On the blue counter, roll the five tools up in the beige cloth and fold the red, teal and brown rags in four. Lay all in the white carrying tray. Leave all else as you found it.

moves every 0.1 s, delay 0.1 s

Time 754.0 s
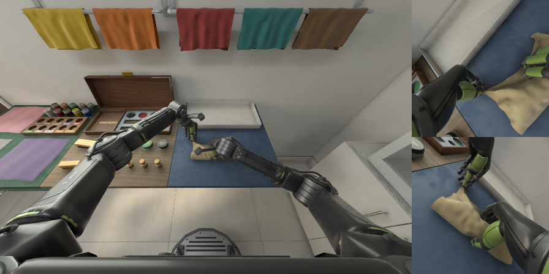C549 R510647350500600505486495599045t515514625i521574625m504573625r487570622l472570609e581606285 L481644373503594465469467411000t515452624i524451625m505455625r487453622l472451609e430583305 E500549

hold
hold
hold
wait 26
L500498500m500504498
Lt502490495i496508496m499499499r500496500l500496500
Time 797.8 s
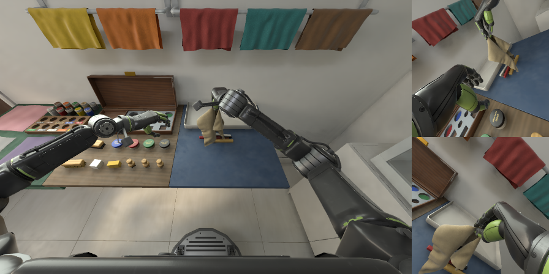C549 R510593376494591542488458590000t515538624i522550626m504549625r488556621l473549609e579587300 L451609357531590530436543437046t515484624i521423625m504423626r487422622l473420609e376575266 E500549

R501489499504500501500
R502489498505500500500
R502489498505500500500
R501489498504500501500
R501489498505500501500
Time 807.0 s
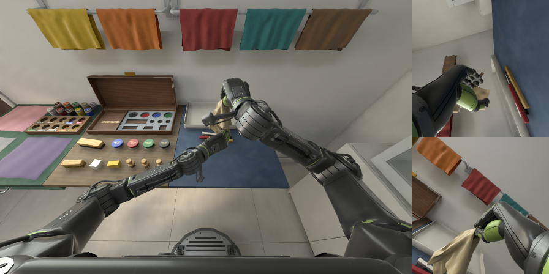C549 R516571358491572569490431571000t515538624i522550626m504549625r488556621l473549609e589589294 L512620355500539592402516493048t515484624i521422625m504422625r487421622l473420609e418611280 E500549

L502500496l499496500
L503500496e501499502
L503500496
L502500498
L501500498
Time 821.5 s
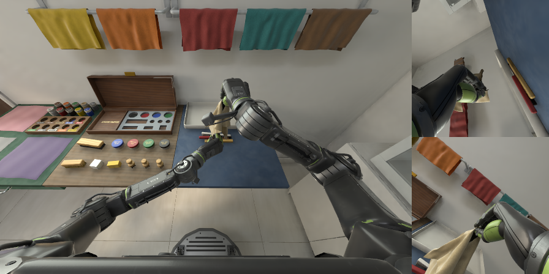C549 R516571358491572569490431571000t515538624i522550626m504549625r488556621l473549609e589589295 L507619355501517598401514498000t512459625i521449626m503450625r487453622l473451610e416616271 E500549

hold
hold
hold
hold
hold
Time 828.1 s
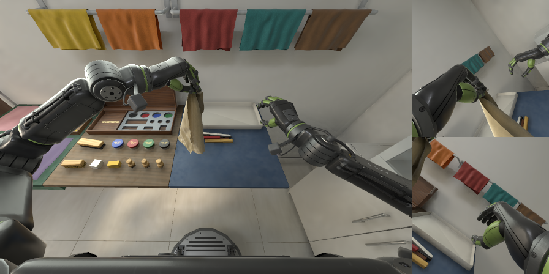C549 R552583350481567572483426565040t515519625i521574625m504575625r488575622l472577609e626577254 L491553345555574538439567458000t512458625i521449626m503450625r487453622l473451610e388566287 E500549

hold
hold
hold
hold
hold
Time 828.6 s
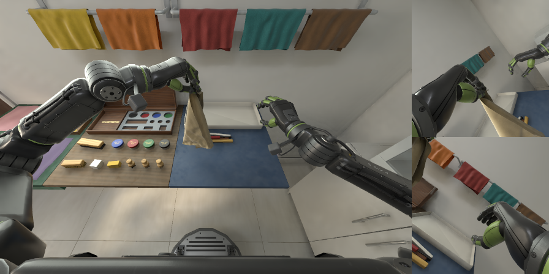C549 R552583350481567572483426565040t515519625i521574625m504575625r488575622l472577609e626577254 L491553345555574538439567458000t512458625i521449626m503450625r487453622l473451610e388566287 E500549

hold
hold
hold
hold
hold
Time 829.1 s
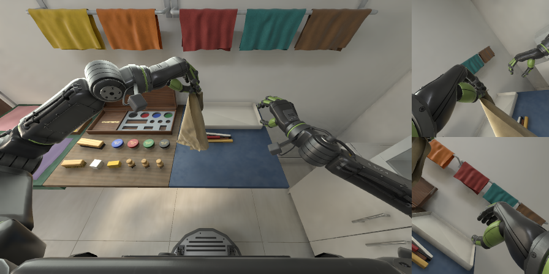C549 R552583350481567572483426565040t515519625i521574625m504575625r488575622l472577609e626577254 L491553345555574538439567458000t512458625i521449626m503450625r487453622l473451610e388566287 E500549

hold
hold
hold
hold
hold
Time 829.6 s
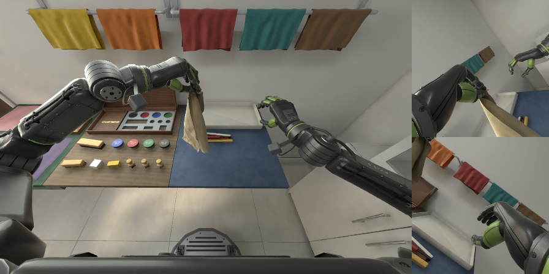C549 R552583350481567572483426565040t515519625i521574625m504575625r488575622l472577609e626577254 L491553345555574538439567458000t512458625i521449626m503450625r487453622l473451610e388566287 E500549

hold
hold
hold
hold
hold
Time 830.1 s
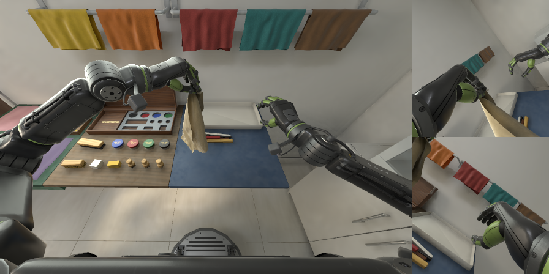C549 R552583350481567572483426565040t515519625i521574625m504575625r488575622l472577609e626577254 L491553345555574538439567458000t512458625i521449626m503450625r487453622l473451610e388566287 E500549

hold
hold
hold
hold
hold
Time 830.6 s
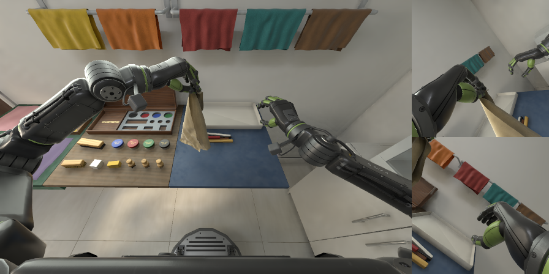C549 R552583350481567572483426565040t515519625i521574625m504575625r488575622l472577609e626577254 L491553345555574538439567458000t512458625i521449626m503450625r487453622l473451610e388566287 E500549

hold
hold
hold
hold
hold
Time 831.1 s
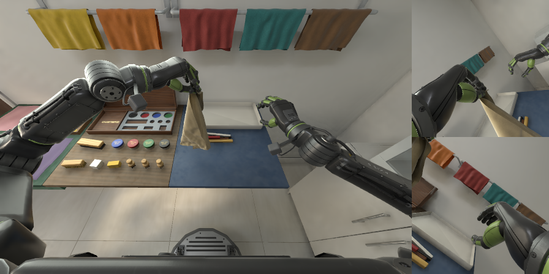C549 R552583350481567572483426565040t515519625i521574625m504575625r488575622l472577609e626577254 L491553345555574538439567458000t512458625i521449626m503450625r487453622l473451610e388566287 E500549

hold
hold
hold
hold
hold
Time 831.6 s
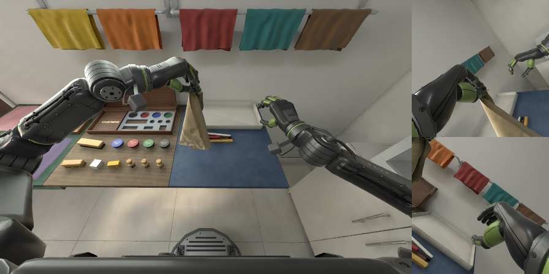C549 R552583350481567572483426565040t515519625i521574625m504575625r488575622l472577609e626577254 L491553345555574538439567458000t512458625i521449626m503450625r487453622l473451610e388566287 E500549

hold
hold
hold
hold
hold
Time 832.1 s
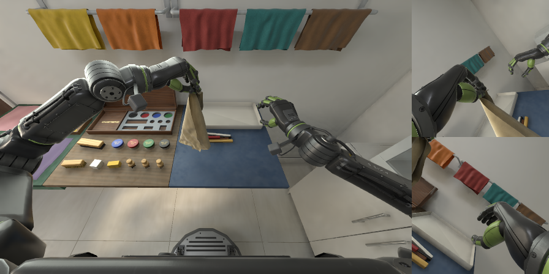C549 R552583350481567572483426565040t515519625i521574625m504575625r488575622l472577609e626577254 L491553345555574538439567458000t512458625i521449626m503450625r487453622l473451610e388566287 E500549

hold
hold
hold
hold
hold
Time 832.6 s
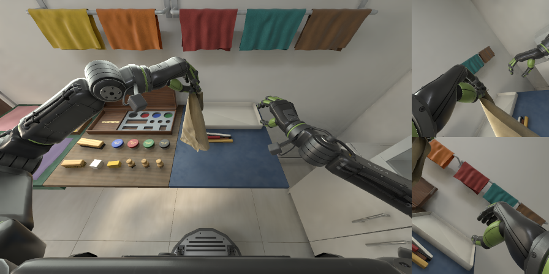C549 R552583350481567572483426565040t515519625i521574625m504575625r488575622l472577609e626577254 L491553345555574538439567458000t512458625i521449626m503450625r487453622l473451610e388566287 E500549

hold
hold
hold
hold
hold
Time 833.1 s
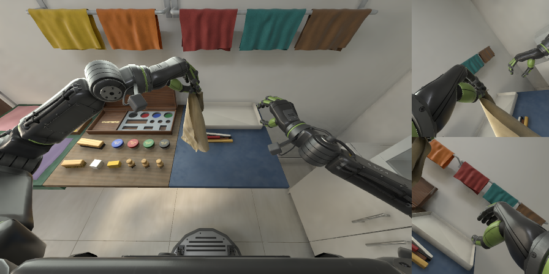C549 R552583350481567572483426565040t515519625i521574625m504575625r488575622l472577609e626577254 L491553345555574538439567458000t512458625i521449626m503450625r487453622l473451610e388566287 E500549

hold
hold
hold
hold
hold
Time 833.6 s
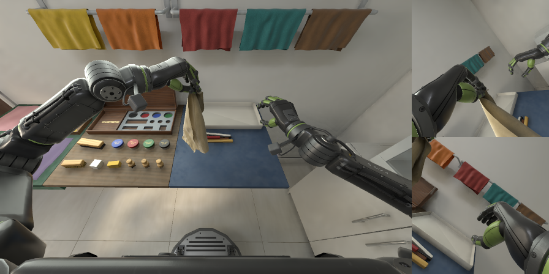C549 R552583350481567572483426565040t515519625i521574625m504575625r488575622l472577609e626577254 L491553345555574538439567458000t512458625i521449626m503450625r487453622l473451610e388566287 E500549

hold
hold
hold
hold
hold
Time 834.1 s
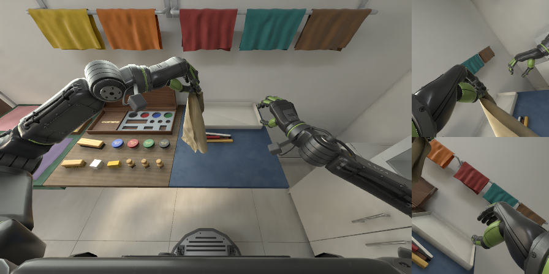C549 R552583350481567572483426565040t515519625i521574625m504575625r488575622l472577609e626577254 L491553345555574538439567458000t512458625i521449626m503450625r487453622l473451610e388566287 E500549

hold
hold
hold
hold
hold
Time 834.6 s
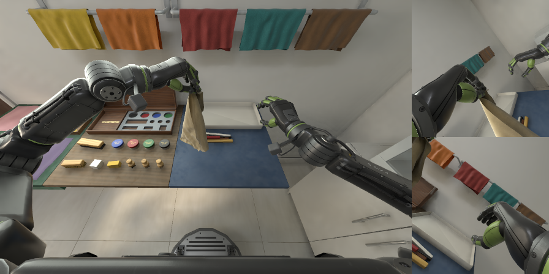C549 R552583350481567572483426565040t515519625i521574625m504575625r488575622l472577609e626577254 L491553345555574538439567458000t512458625i521449626m503450625r487453622l473451610e388566287 E500549

hold
hold
hold
hold
hold
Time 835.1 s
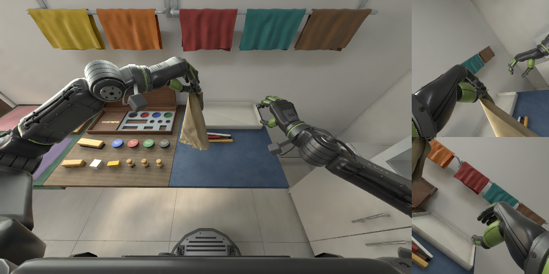C549 R552583350481567572483426565040t515519625i521574625m504575625r488575622l472577609e626577254 L491553345555574538439567458000t512458625i521449626m503450625r487453622l473451610e388566287 E500549

hold
hold
hold
R498500501497498502500 L499498498500502500500
R498501503494496503500 L500498498500504499500
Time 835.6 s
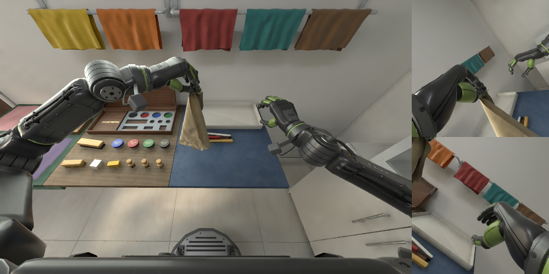C549 R552583350481567571483426565040t515519625i521574625m504575625r488575622l472577609e626577254 L491553345555574538438567458000t512458625i521449626m503450625r487453622l473451610e388566287 E500549

R498501504492495504500 L500499499500505500500
R498502505491494505500 L501500499500506500500
R498502506490492506500 L501500498500507500500
R498503506489492507500 L501500499500507500500
R498503507489492507500 L501499499500507500500
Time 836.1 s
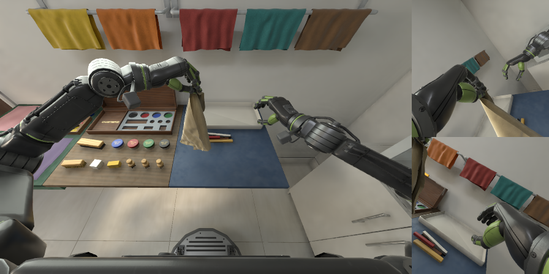C549 R550585353466576556481436575040t515519625i521574625m504575625r488575622l472577609e627573256 L492553345559574532434567465000t512458624i521449626m503449625r487453622l473451610e388566288 E500549

R497504507488491507500 L501499498500508500500
R497504507487490507500 L501499498500509500500
R496504508487491508500 L501499498500509500500e507502506
R495504508487491508500 L501499498500509500500
R495504507487491508500 L502499498500509500500
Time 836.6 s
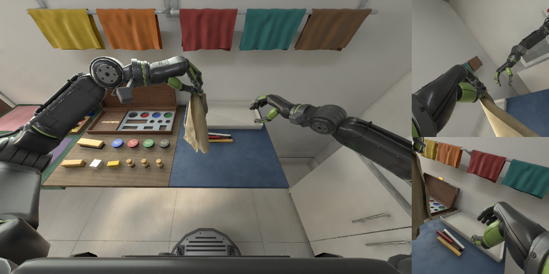C549 R548588357448580531476452585040t515519625i521574625m504575625r488575622l472577609e627566262 L493553344563574522430567476000t512458624i521450626m503449626r487453622l473451610e390568290 E500549

R495503506488491507500 L502499498499508500500
R493504506488491507500 L501499498500508500500
R491504506488491508500 L501499499500508500500
R489505506488491508500 L501499499500507500500
R485505506488491507500 L501499498500506500500
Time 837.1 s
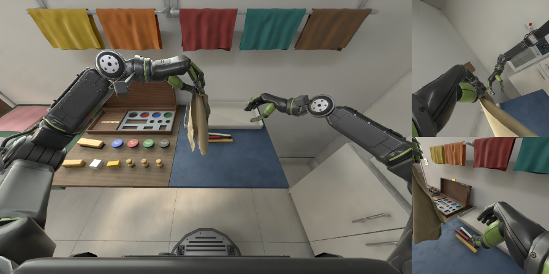C549 R545591360434575502467468589040t515519625i521574625m504575625r488575622l472577609e622569271 L494553343566574512427567487000t512458624i521450626m503449626r487453622l473451610e395571293 E500549

R482506506487491507500 L500499498500506500500
R479506507487491508500e477508528 L500499498500505500500
R477506507487491508500 L500499499500503500500
R476506507487491507500 L500499498500502500500
R475506506487491507500
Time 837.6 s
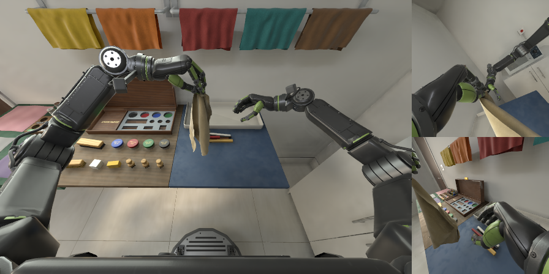C549 R534594363426562473455485588040t515519625i521574625m504575625r488575622l472577609e611574284 L495553342567574506426567494000t512458624i521450626m503449626r487453622l473451610e399572295 E500549

R476506506488491507500 L499499499
R477506505489492507500
R479505504490493506500
R482504504491494505500
R485503503493495504500
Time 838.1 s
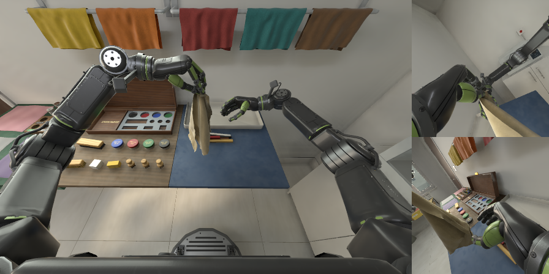C549 R522597366426544450443497582040t515519625i521574625m504575625r488575622l472577609e593578297 L495553342567574505426567494000t512458624i521450626m503449626r487453622l473451610e399572295 E500549

R488502501495496503500
hold
R498499499
R501499499
R500499499500500500500
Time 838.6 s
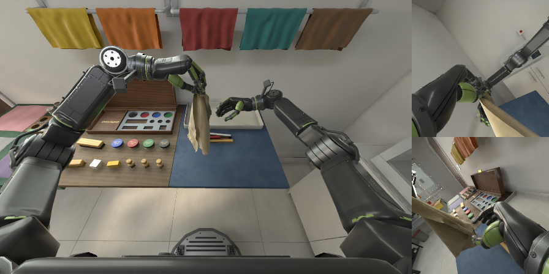C549 R518598367427538443439500579040t515519625i521574625m504575625r488575622l472577609e585578302 L495553342567574506426567494000t512458624i521450626m503449626r487453622l473451610e399572295 E500549

hold
R500499498
R500499498
hold
hold
hold
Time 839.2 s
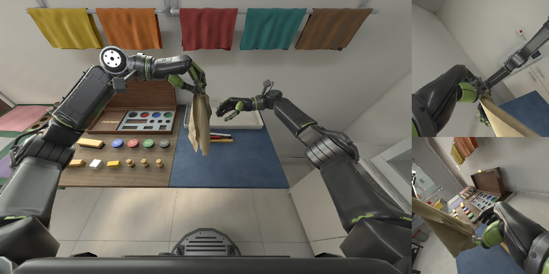C549 R518598367427538443439500579040t515519625i521574625m504575625r488575622l472577609e584578302 L495553342567574506426567494000t512458624i521450626m503449626r487453622l473451610e399572295 E500549

hold
hold
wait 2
R497500496t500501500i500499500m500499500r500496500l500496500
R493501494t500507499i500497500m500498500
R490503492t500504500i500496500m500496500
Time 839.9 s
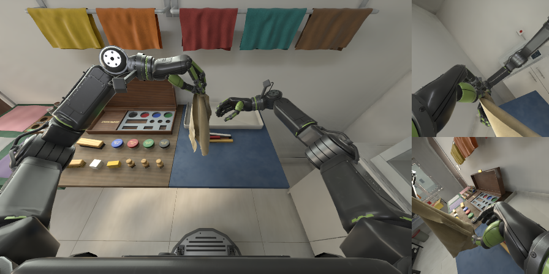C549 R517599366427538443439500579040t515519625i521574625m504574625r488574622l472576609e584579302 L495553342567574506426567494000t512458624i521450626m503449626r487453622l473451610e399572295 E500549

R489503491t500507499m500498500
R488504490t500499500i500499500
R487504490t500499500m500499500
R487503490e501502498
R489503491
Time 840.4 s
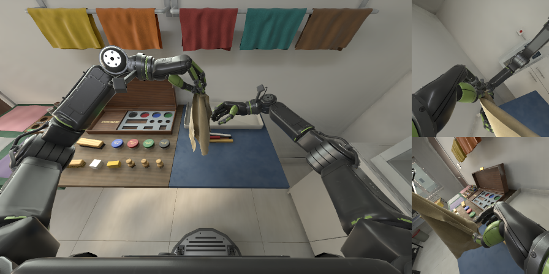C549 R511601362427538443439500579032t515524624i521570625m504571625r488571622l472573609e586582300 L495553342567574506426567494000t512458624i521450626m503449626r487453622l473451610e399572295 E500549

R490503492
R491503492
R491502492
R492502493
R492502493
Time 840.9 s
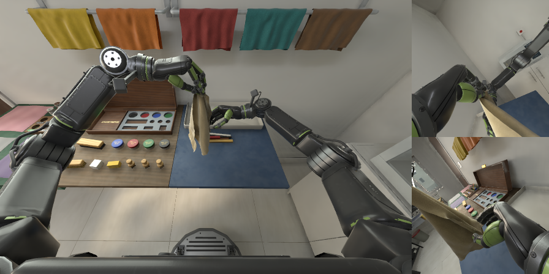C549 R505604358427538443439500579032t515524624i521570625m504570625r488571622l472573609e587584298 L495553342567574505426567494000t512458624i521450626m503449626r487453622l473451610e399572295 E500549

R493501493
R494501495
R496501496
R498500497
hold
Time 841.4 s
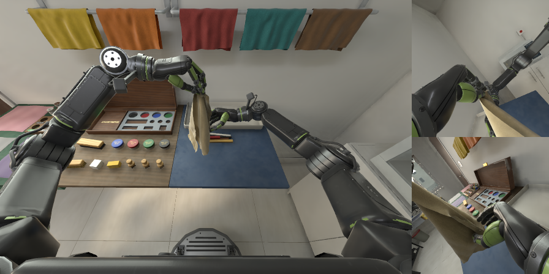C549 R502605356427538443439500579032t515524624i521570625m504570625r488571622l472573609e587585297 L495553342567574506426567494000t512458624i521450626m503449626r487453622l473451610e399572295 E500549

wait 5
Rt500504500i500495500m500495500r500495500l500495500
hold
Rt500504500i500495500m500495500r500494500l500495500
Rt500504500i500495500m500495500r500494500l500495500
Ri500495500m500495500r500494500l500495500
